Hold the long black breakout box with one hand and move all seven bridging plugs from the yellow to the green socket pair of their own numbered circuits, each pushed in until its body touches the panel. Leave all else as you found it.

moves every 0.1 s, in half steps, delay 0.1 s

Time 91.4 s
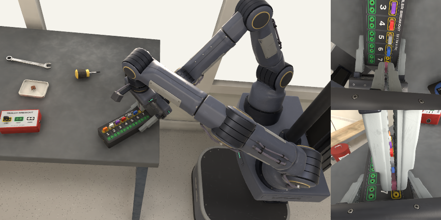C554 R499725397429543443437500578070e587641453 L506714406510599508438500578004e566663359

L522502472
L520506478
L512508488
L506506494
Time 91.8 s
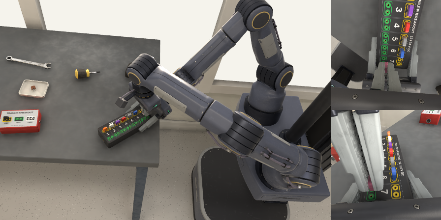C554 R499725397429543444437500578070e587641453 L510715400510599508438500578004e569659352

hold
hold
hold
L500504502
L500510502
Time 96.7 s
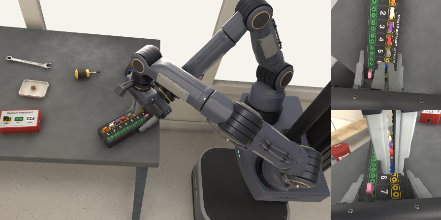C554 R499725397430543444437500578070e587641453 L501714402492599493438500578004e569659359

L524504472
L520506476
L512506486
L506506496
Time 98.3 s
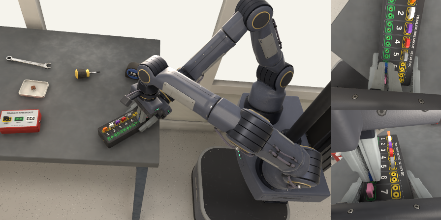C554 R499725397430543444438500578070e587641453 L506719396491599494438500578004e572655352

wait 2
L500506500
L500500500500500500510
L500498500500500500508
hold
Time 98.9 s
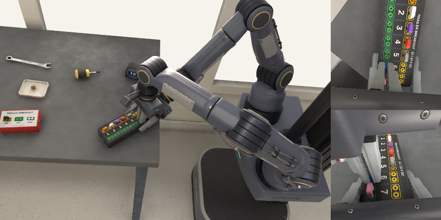C554 R499725397430543444438500578070e587641453 L506719396492599494438500578004e572656352

hold
L500496500
L500486498498500502500
L498474498496500504503
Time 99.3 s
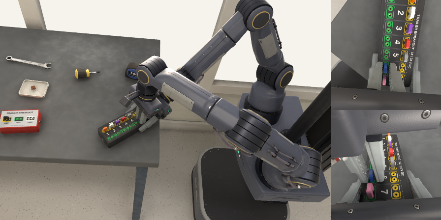C554 R499725397430543444438500578070e587641453 L505719396492599494438500578012e572656352

L492470498494500508500
L486472498492500510500
L476480506490500512500
L468490512490500512500
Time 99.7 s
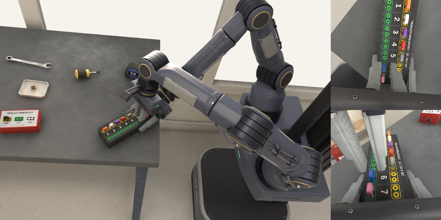C554 R499725397430543444438500578070e587641453 L503714396487599490438500578015e573654354

L468500516490500512500
L472506512490500512500
L482514508492500510500
L492522500496500506500
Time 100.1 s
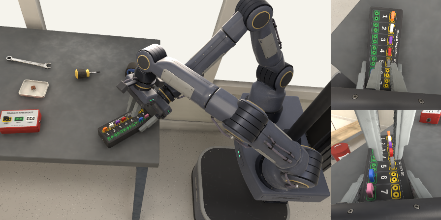C554 R499725397430543444438500578070e587641453 L497713398479596483438501578015e571656360

L498524498498500504500
L500520498
L502512500
hold
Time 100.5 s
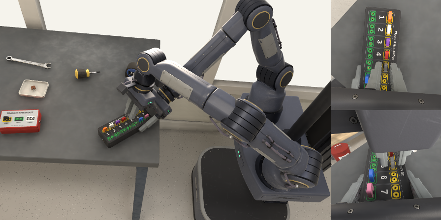C554 R499725397430543444438500578070e587641453 L495718398476595480438500578015e571657361

hold
L502500500500500500485
hold
hold
hold
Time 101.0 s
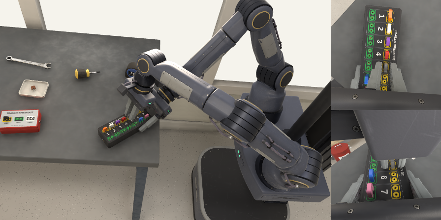C554 R499725397430543444438500578070e587641453 L496718399476595480438500578008e570657361

hold
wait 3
L502492500
L502484500
L502478500
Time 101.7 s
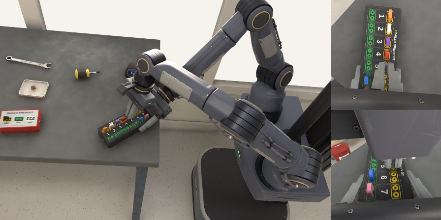C554 R499725397429543444437500578070e587641453 L496718399476595480438501578004e570657361

L502474500
L504480496
L508488490
L516494480
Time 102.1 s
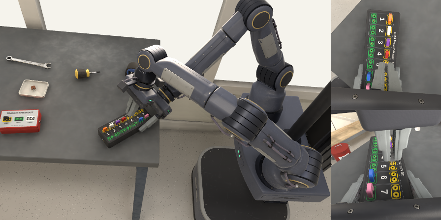C554 R499725397430543444437500578070e587641453 L496714398476595480438500578004e571656361

L522500474
L524504474
L522506478
L512506488
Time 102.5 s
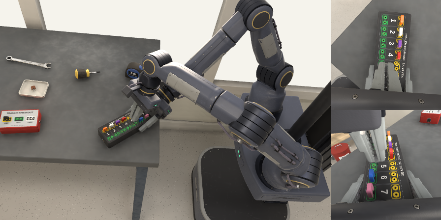C554 R499725397430543444437500578070e587641453 L500714393476595481438500578004e574653356

L504508494
hold
hold
hold
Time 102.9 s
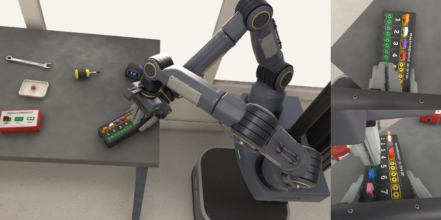C554 R499725397430543444437500578070e587641453 L501716392476595480438500578004e575652354

L502502500
L502508498
L502512498
L502516500
L502520500
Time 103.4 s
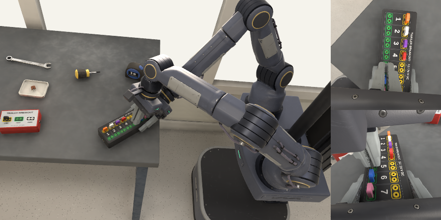C554 R499725397430543444437500578070e587641453 L501717392476595481438500578004e575652354

L502522500
L502520500
hold
hold
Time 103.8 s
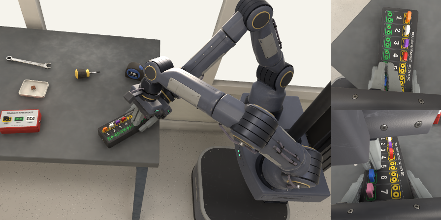C554 R499725397429543444438500578070e587641453 L501718392475595480438500578004e575652353

L502506500
L502500500500500498511
R502510500500500500500 L502498498
hold
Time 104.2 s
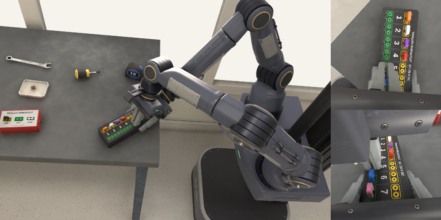C554 R499725397429543444438500578070e587641453 L501718392476595481438500578004e575653354

hold
L502496500
L500484500500500502500
L496474498498500504500
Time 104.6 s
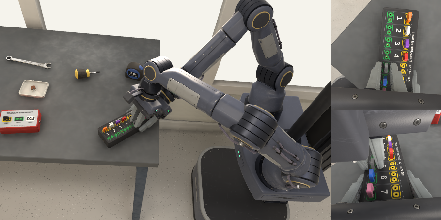C554 R499725397429543444438500578070e587641453 L501718392476595480438500578015e575653353

L492470496496500506500
L486474498494500508500
L476482506492500510500
L468490514492500510500
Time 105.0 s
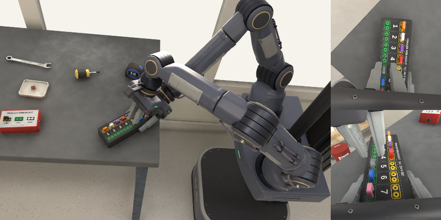C554 R499725397429543444438500578070e587641453 L498712392472593478438500578015e575652355

L466498516492500510500
L470506514492500508500
L482516508494500506500
L492524500
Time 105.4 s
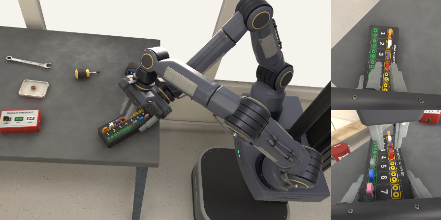C554 R499725397429543444438500578070e587641452 L491714395466590472438501578015e572655362

L498524496500500504500
L500520498
L502512498
hold
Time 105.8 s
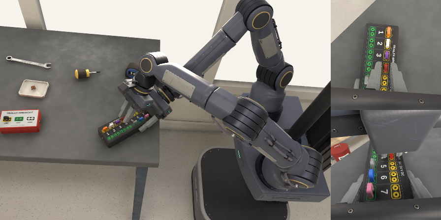C554 R499725397429543444438500578070e587641452 L491718395464589472438500578015e572656361

hold
L502498500500500500485
hold
hold
hold
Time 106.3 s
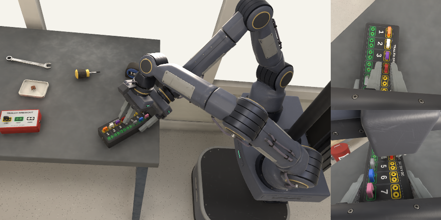C554 R499725397429543444438500578070e587641453 L491718394464589472438500578015e572656361

L502498500
hold
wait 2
L502492500
L502484500
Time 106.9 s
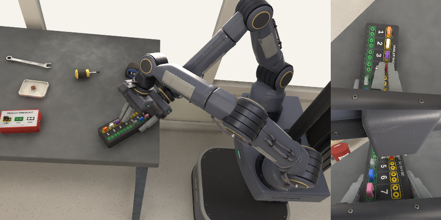C554 R499725397429543444438500578070e587641453 L491718395464589472438500578004e571656361

L502478500
L502474498
L504478496
L508488490
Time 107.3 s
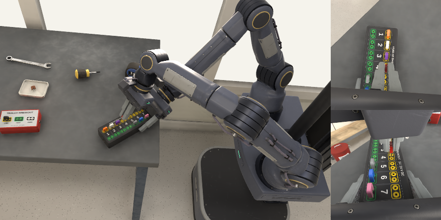C554 R499725397429543444438500578070e587641453 L491714394464589472438499578004e572655361

L516496482
L522500474e518480480
L524504472
L520506478
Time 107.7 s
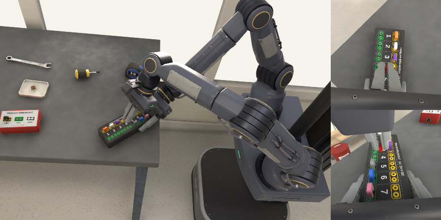C554 R499725397429543444438500578070e587641453 L494713390464589472438500578004e575652358

L512508486
L504506494
L502504498
hold
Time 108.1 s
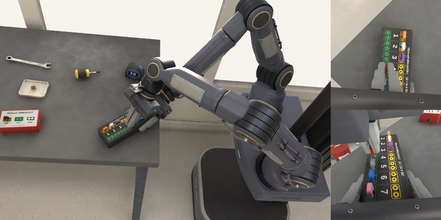C554 R499725397430543444438500578070e587641453 L496715388464589472438500578004e577650355

hold
hold
L502504500
L502510500
L502514500
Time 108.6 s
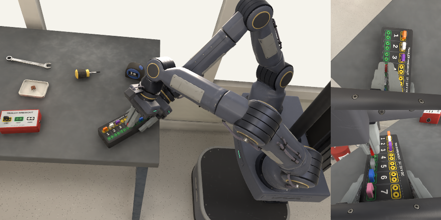C554 R499725397429543444438500578070e587641453 L496715388464589472438500578004e577650355

L502516500
L502520500
L502522500
L502520500
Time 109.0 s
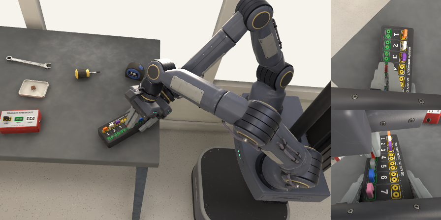C554 R499725397429543444438500578070e587641453 L496717388464589472438499578004e576651355

hold
hold
L502506500
L502500500500500498511
L502498500
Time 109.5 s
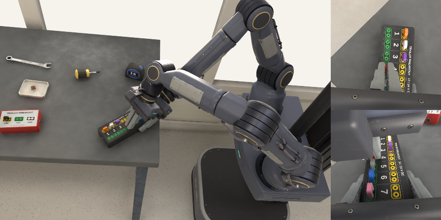C554 R499725397429543444438500578070e587641452 L496718388464589472438499578004e576651355

hold
hold
hold
hold
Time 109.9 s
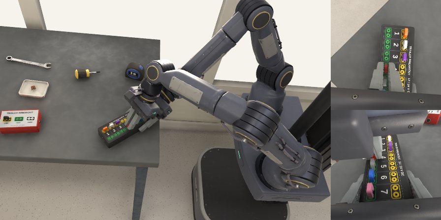C554 R499725397429543444438500578070e587641452 L496718388464589472438500578015e576651355

L502496498
L500486498
L498476496
R502510500500500498500 L492472498
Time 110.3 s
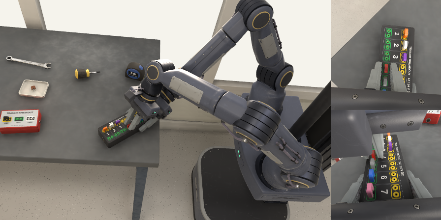C554 R499725397429543444438500578070e587641452 L496716388464589472438500578015e576651355

L486474500498500502500
R502510500502500498500 L476482508
L468490514498500502500
L466500516498500502500
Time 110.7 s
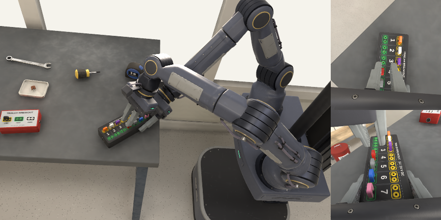C554 R499725397429543444438500578070e587641453 L493712388464589471438500578015e575652357

L472506514
L482516506
L492522500
L498524498
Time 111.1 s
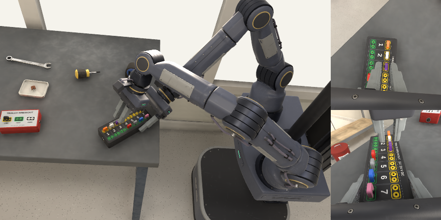C554 R499725397429543444438500578070e587641452 L487713391463588471438500578015e571656362

L502522498
L502512500
L502504500
hold
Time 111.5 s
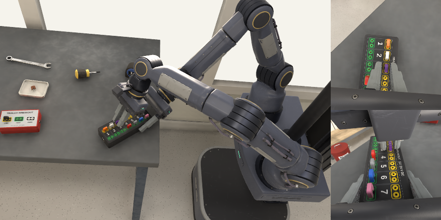C554 R499726397430544444438500578070e587641453 L486718391463588470438500578015e570657362

L502500500500500500485
hold
hold
hold
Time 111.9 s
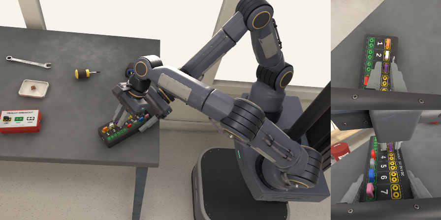C554 R499726397430544444438500578070e587641453 L486718391463588470438500578007e570657362

hold
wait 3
L502492500
L502484500
L502476500
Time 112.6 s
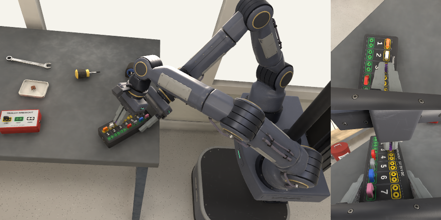C554 R499725397430544444438500578070e587641453 L486718391463588470438500578004e570657362

L502472500
L504478496500500502500
L508488490
L516494480
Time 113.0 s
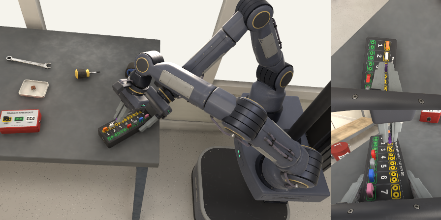C554 R499726397430544444438500578070e587641453 L487713391463588471438500578004e571656362

L522498474
L524504474
L520508476
L512510486
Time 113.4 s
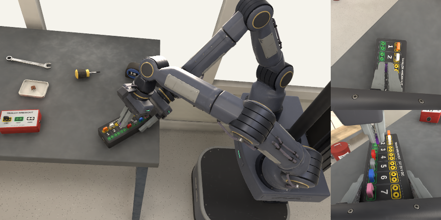C554 R499726397430544444438500578070e587641453 L490713386462588470438500578004e574653357

L506508494
hold
hold
hold
L500506500
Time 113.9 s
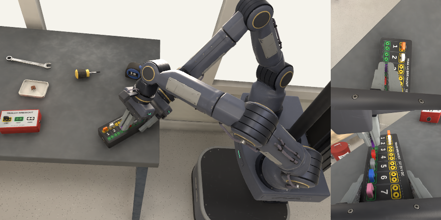C554 R499726397430544444438500578070e587641453 L491715384463588470438500578004e575652355

L500512500
L502516500
L502516500
L502520500
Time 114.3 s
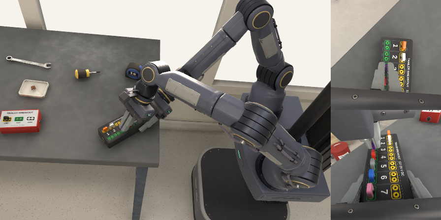C554 R499726397430544444438500578070e587641453 L491717384462588470438500578004e575652355

L502522500
L502520498
L502514498
hold
hold
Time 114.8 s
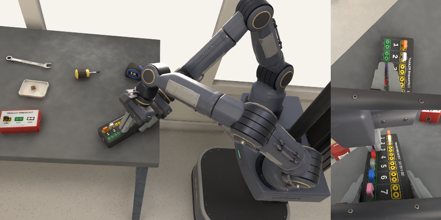C554 R499726397430544444438500578070e587641453 L491718384462588470438499578004e575652355

L502506498
L502500498500500498511
hold
hold
hold
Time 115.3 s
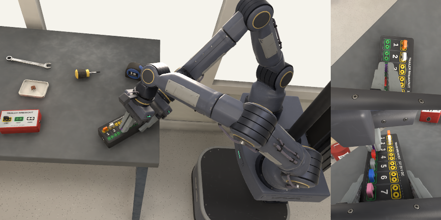C554 R499726397430544444438500578070e587641453 L491718384462588471438500578007e575652355

L502498500
hold
L500496500
R502510500 L498486498
R502510500500500498500 L496474498
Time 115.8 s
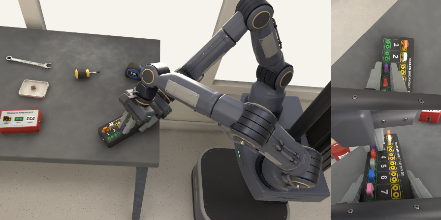C554 R499726397430544444438500578070e587641453 L491718384463588470438500578015e575653355

L494470498
R502510500502500498500 L488474500
L478484506
L468492514
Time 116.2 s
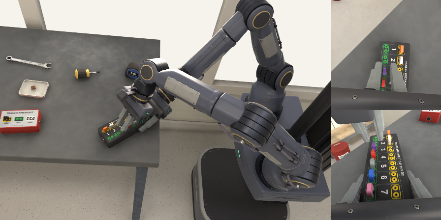C554 R499726397430545444438500578070e587641453 L489712384463588470438500578015e574653356

L466498518
L470506516
L482516506
L492524500
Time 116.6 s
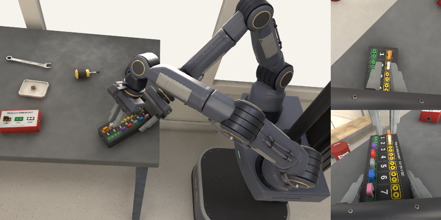C554 R499726397430545445438500578070e587641453 L483712387463588471438500578015e570658361

L498524496
L500520498
L502512498
L502504500
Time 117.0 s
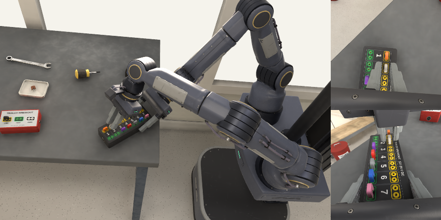C554 R499726397430545445438500578070e587641453 L481717387463588470438500578015e568660361

hold
L502498500500500500485
hold
hold
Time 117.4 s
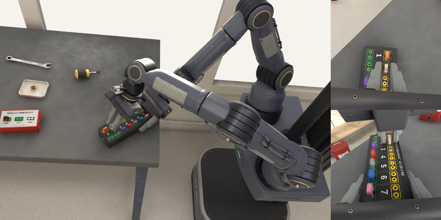C554 R499726397430546445438500578070e587641453 L481718387463588470438500578015e568660361

hold
hold
hold
hold
hold
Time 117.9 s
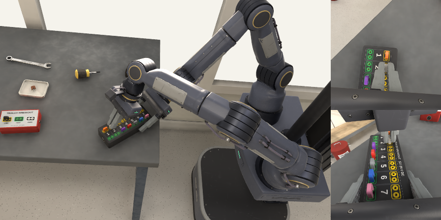C554 R499726397430546445438500578070e587641453 L481718387463588470438500578004e568660361

L502492500
L502484500
L502476500
L502472500
L504476496
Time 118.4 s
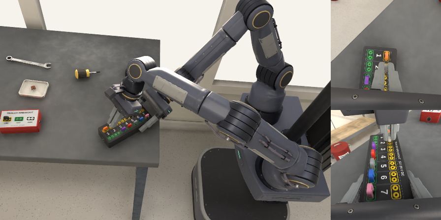C554 R499726397430545444438500578070e587641453 L481715387463588470438500578004e569660361

L508488492
L516494480
L522498474
L522504472
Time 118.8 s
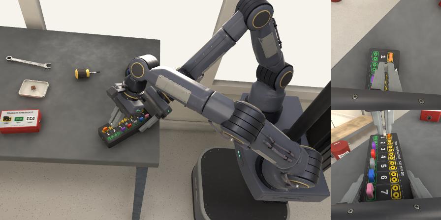C554 R499726397430546445438500578070e587641453 L484713384463588470438500578004e570657359

L520508478
L512508486
L506508496
hold
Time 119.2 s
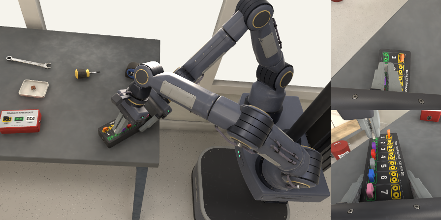C554 R499726397431546445438500578070e587641453 L486714381463588470438500578004e573654354

hold
hold
L502504500
L502510500
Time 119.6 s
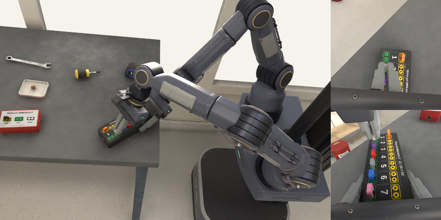C554 R499726397430546445438500578070e587641453 L487715381463588470438500578004e573654354

L502514500
L502516500
L502520500
L502522500
